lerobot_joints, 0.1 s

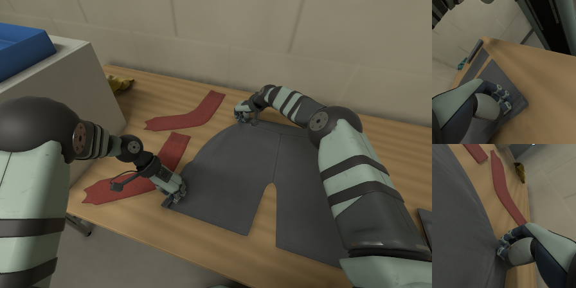R joints 100 18 28 42 5 -30 -67, 717 -247 14, 11 -14 -98, 77 64 0, 0, tips 13 39 101, 19 51 105, 4 52 105, -10 47 102. L joints 121 -12 -10 90 -60 -33 -83, 434 54 13, 1 0 -100, 51 86 0, 0, tips 16 -40 101, 21 -50 105, 3 -48 104, -10 -46 103. Torso joints 649. Base. Head -12 49. Camera 130 -17 579, 64 -13 -75, -20 -98 0
{"right_j1.pos": 99.6, "right_j2.pos": 18.3, "right_j3.pos": 28.5, "right_j4.pos": 41.7, "right_j5.pos": 4.7, "right_j6.pos": -30.1, "right_j7.pos": -67.5, "right_grip.pos": 0, "right_thumb_x.pos": 13.5, "right_thumb_y.pos": 38.5, "right_thumb_z.pos": 100.9, "right_index_x.pos": 18.8, "right_index_y.pos": 50.6, "right_index_z.pos": 105.3, "right_middle_x.pos": 4.0, "right_middle_y.pos": 51.7, "right_middle_z.pos": 104.8, "right_ring_x.pos": -10.2, "right_ring_y.pos": 47.0, "right_ring_z.pos": 101.9, "left_j1.pos": 120.8, "left_j2.pos": -12.1, "left_j3.pos": -9.9, "left_j4.pos": 89.7, "left_j5.pos": -60.5, "left_j6.pos": -33.0, "left_j7.pos": -82.9, "left_grip.pos": 0, "left_thumb_x.pos": 16.2, "left_thumb_y.pos": -39.7, "left_thumb_z.pos": 101.1, "left_index_x.pos": 21.4, "left_index_y.pos": -49.7, "left_index_z.pos": 105.0, "left_middle_x.pos": 3.1, "left_middle_y.pos": -47.8, "left_middle_z.pos": 103.8, "left_ring_x.pos": -10.2, "left_ring_y.pos": -46.0, "left_ring_z.pos": 102.8, "t1.pos": 648.6, "forward.pos": 0.0, "left.pos": 0.0, "turn_left.pos": 0.0, "pan.pos": -11.6, "tilt.pos": 48.7}

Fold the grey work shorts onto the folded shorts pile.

{"right_j1.pos": 98.9, "right_j2.pos": 18.1, "right_j3.pos": 28.4, "right_j4.pos": 41.1, "right_j5.pos": 4.8, "right_j6.pos": -30.6, "right_j7.pos": -67.4, "right_grip.pos": 0, "right_thumb_x.pos": 17.7, "right_thumb_y.pos": 63.7, "right_thumb_z.pos": 84.7, "right_index_x.pos": 16.2, "right_index_y.pos": 29.2, "right_index_z.pos": 94.9, "right_middle_x.pos": 4.0, "right_middle_y.pos": 39.7, "right_middle_z.pos": 99.8, "right_ring_x.pos": -10.2, "right_ring_y.pos": 45.0, "right_ring_z.pos": 101.9, "left_j1.pos": 120.5, "left_j2.pos": -12.0, "left_j3.pos": -9.9, "left_j4.pos": 89.5, "left_j5.pos": -60.3, "left_j6.pos": -32.9, "left_j7.pos": -82.9, "left_grip.pos": 0, "left_thumb_x.pos": 17.9, "left_thumb_y.pos": -65.6, "left_thumb_z.pos": 84.1, "left_index_x.pos": 16.8, "left_index_y.pos": -29.4, "left_index_z.pos": 95.8, "left_middle_x.pos": 3.9, "left_middle_y.pos": -39.2, "left_middle_z.pos": 99.6, "left_ring_x.pos": -10.2, "left_ring_y.pos": -44.0, "left_ring_z.pos": 101.9, "t1.pos": 648.2, "forward.pos": 0.0, "left.pos": 0.0, "turn_left.pos": 0.0, "pan.pos": -11.6, "tilt.pos": 48.7}
